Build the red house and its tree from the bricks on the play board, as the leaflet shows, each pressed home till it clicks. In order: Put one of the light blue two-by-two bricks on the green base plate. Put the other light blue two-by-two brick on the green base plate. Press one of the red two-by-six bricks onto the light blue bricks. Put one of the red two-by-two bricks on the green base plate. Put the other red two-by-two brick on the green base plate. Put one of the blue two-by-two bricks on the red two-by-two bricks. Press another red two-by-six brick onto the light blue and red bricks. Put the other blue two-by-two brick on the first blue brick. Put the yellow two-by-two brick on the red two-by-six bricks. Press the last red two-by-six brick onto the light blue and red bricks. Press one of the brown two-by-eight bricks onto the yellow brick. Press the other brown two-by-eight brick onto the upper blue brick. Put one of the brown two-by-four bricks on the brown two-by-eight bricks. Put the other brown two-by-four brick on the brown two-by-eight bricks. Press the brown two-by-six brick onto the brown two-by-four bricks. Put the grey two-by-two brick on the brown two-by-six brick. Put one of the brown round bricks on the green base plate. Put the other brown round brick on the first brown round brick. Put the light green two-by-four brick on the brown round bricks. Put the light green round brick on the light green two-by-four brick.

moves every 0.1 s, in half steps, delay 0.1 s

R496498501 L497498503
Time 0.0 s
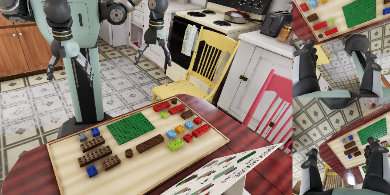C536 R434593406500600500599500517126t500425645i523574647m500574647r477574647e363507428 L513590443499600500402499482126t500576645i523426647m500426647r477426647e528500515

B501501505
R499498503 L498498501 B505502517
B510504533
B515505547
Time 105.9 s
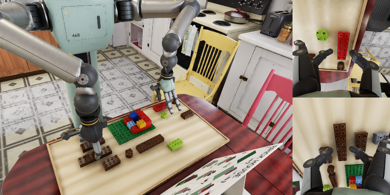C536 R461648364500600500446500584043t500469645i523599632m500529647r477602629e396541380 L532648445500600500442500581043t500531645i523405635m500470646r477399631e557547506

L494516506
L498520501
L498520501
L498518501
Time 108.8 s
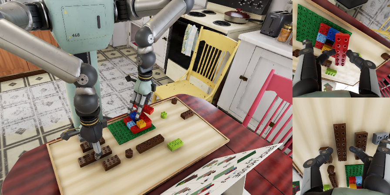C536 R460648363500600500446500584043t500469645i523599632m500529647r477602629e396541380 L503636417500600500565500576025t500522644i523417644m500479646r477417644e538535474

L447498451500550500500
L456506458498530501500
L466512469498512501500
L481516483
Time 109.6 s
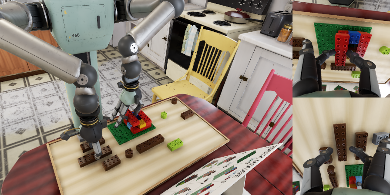C536 R460648363500600500446500584043t500469645i523599632m500529647r477602629e396541380 L492640406500600500582500557025t500522644i523417644m500479646r477417644e529537463

L499500503
hold
hold
L501498502
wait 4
L501498504
hold
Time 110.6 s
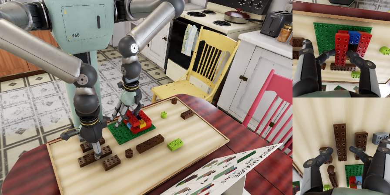C536 R460648363500600500446500584043t500469645i523599632m500529647r477602629e396541380 L493640406500600500582500557025t500522644i523417644m500479646r477417644e529537463

hold
hold
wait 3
L499502504498502501500
L499508504497502503500
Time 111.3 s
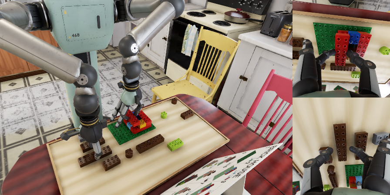C536 R460648363500600500446500584043t500469645i523599632m500529647r477602629e396541380 L493640406500600500582500557025t500522644i523417644m500479646r477417644e529537463

L501514504497500503500
L501518504
L501518504
L503514503
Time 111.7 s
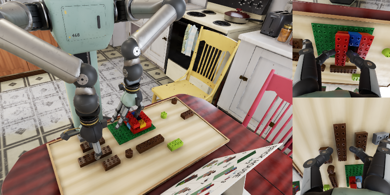C536 R460648363500600500446500584043t500469645i523599632m500529647r477602629e396541380 L493644407498600498582503557025t500522644i523417644m500479646r477417644e531540464

L504508505
L501506504
L499506504
L501506502e497500497
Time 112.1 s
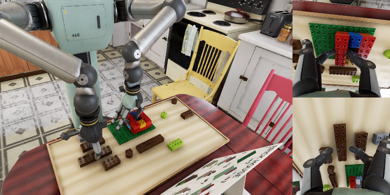C536 R460648363500600500446500584043t500469645i523599632m500529647r477602629e396541380 L493646407498600498582503557025t500521644i523417644m500479646r477417644e531541464

L501506502
L501506502
hold
hold
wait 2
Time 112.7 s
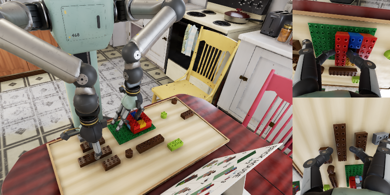C536 R460648363500600500446500584043t500469645i523599632m500529647r477602629e396541380 L493647407498600498582503557026t500522644i523417644m500478646r477417644e531541463

hold
L499502503t500488496i500497498m500520493r500497498
L499500503t500499500i500499500m500501500r500499500
L501498502t500501500m500499500
hold
L499500503t500501500
Lt500501500m500501500
L499496503t500506500i500495497m500496500r500495497
L499492503t500509500i500489493m500493500r500489493
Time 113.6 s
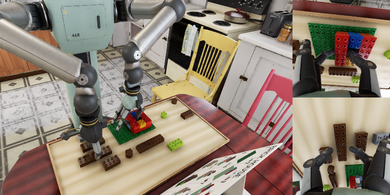C536 R460648363500600500446500584043t500469645i523599632m500529647r477602629e396541380 L493647407498600498582502557030t500524644i523416643m500476646r477416643e531541464

L499480503t500507500i500491494r500491494
L501470502500496500500i500489492m500497500r500489492
L501474502501482497500i500494495r500494495
L500484500503464497500
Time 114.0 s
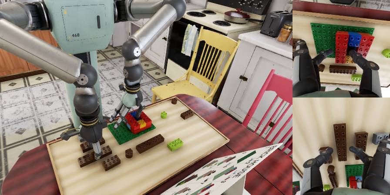C536 R460648363500600500446500584043t500469645i523599632m500529647r477602629e396541380 L494643407499600498580502559043t500531645i523405636m500470646r477405636e531539464

L499492498504444499500i500496497r500496497
L500498500502432499500e498514494
L501500502499428498500i500494495r500494495
L501498502497428499500
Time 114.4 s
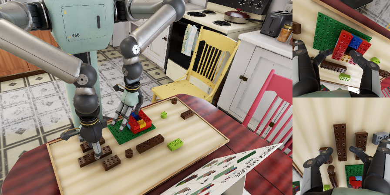C536 R460648363500600500446500584043t500469645i523599632m500529647r477602629e396541380 L494641407500600500553500585044t500531644i523404635m500470646r477404635e530540463

L501498502498426501500i500496496r500496496e499504498
L502500499498424501500e492494494
L502500499500426500500
L500498500500428500500i500493494
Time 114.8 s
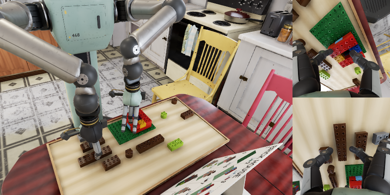C536 R460648363500600500446501584043t500469645i523599632m500529647r477602629e396541380 L494642407500600500500500600044t500532644i523402633m500470646r477402633e531541463

L501498502498426501500i500493494r500493494
L501498502497430499500i500496496
L501498502499456498500r500496496
L498498501500486500500e497500497
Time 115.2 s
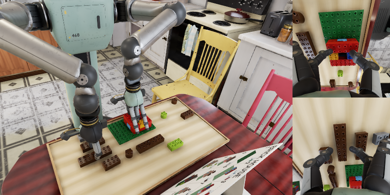C536 R460648363500600500446500584043t500469645i523599632m500529647r477602629e396541380 L494641406500600500445500583044t500532644i523398629m500470646r477398629e532546463

hold
hold
hold
L498502501
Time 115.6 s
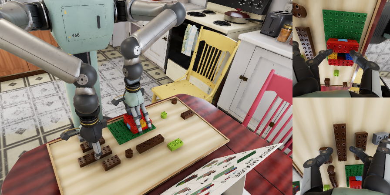C536 R460648363500600500446500584043t500469645i523599632m500529647r477602629e396541380 L494641406500600500443500582044t500532644i523398629m500470646r477398629e532545463

L496504499
L496506501
L499508503
L499518503
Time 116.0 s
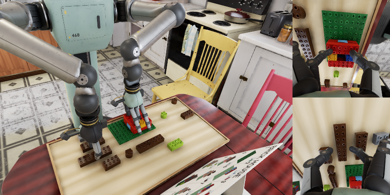C536 R460648363500600500446500584043t500469645i523599632m500529647r477602629e396541380 L494643406500600500443500582044t500532644i523398629m500470646r477398629e531546463

L501528502501500502500
L501530502503500501500t500498500m500502500
L501536502503500501500t500494500i500503503m500507500r500503503
L501534502500500500500t500490499i500505504m500512498r500505504
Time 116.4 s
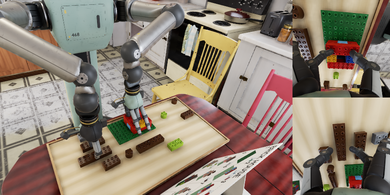C536 R460648364500600499446501584043t500469645i523599632m500529647r477602629e396541380 L494645406500600501443499582041t500532644i523398629m500473645r477398629e531547462

L499530503497500499500t500488498i500506505m500516497r500506505
L499530503495500498500i500506505r500506505
L499528503494500496500t500489499i500506505m500513498r500506505
L499516503497500497500t500490499i500507505m500512498r500507505
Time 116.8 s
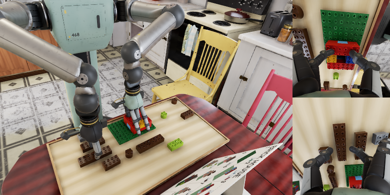C536 R460648364500600499446501584043t500469645i523599632m500529647r477602629e396542380 L494645406500600500443500582039t500530643i523405635m500474645r477405635e531548463

L499506503499500498500t500492500i500507504m500511498r500507504
L499502503500500500500t500494500i500507504m500508499r500507504
L499498503t500497500i500507504m500505499r500507504
Lt500498500i500506504m500502500r500506504
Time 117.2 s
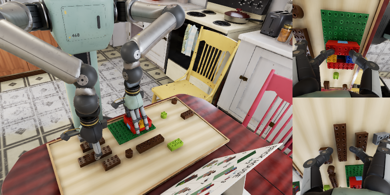C536 R460648363500600500446500584043t500469645i523599632m500529647r477602629e396542380 L494644406500600501443499582037t500529644i523413640m500475646r477413640e531548463

Lt500499500i500502501m500501500r500502501
Lt500500501i500497498m500499500r500497498
Lt500501501i500493496r500493496
L498498501i500492495m500498500r500492495
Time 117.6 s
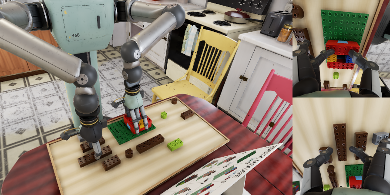C536 R460648363500600500446501584043t500469645i523599632m500529647r477602629e396541380 L494644406500600500443500582037t500529644i523413640m500474646r477413641e532548463

L498488501t500502501i500492495m500497501r500492495
L500478500t500503501i500490493m500496501r500490493e496482499
L511474490t500504500i500489492m500496501r500489492
L524476477m500497500
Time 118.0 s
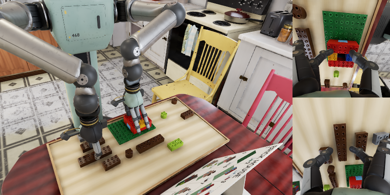C536 R460648363500600500446500584043t500469645i523599632m500529647r477602629e396541380 L494641405500600500443500582042t500531645i523403634m500471647r477403634e531546463

L542486456
L559496437
L565506431m500499500
L561512432
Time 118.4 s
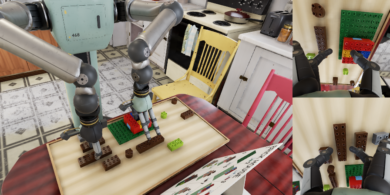C536 R460648363500600500446500584043t500469645i523599632m500529647r477602629e396541380 L506640392500600500443500582047t500534645i523399630m500469646r477399630e527545459

L554522441499498498500e448526459
L545532453e449530463
L525532474
L508524493
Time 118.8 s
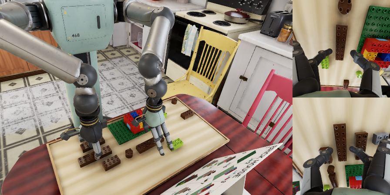C536 R460648363500600500446500584043t500469645i523599632m500529647r477602629e396541380 L516646382500600500442500582047t500534645i523399630m500469646r477399630e518551452

L501512502
hold
hold
L499500504500500500500
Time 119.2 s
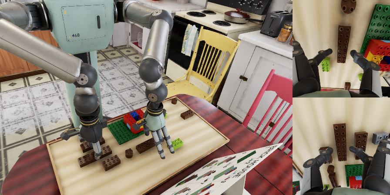C536 R460648363500600500446501584043t500469645i523599632m500529647r477602629e396541380 L516648381500600500442500582047t500534645i523399630m500469646r477399630e518552452

hold
hold
hold
L496508506t500499500m500501500
L492520509t500494499i500500499m500508498r500500499
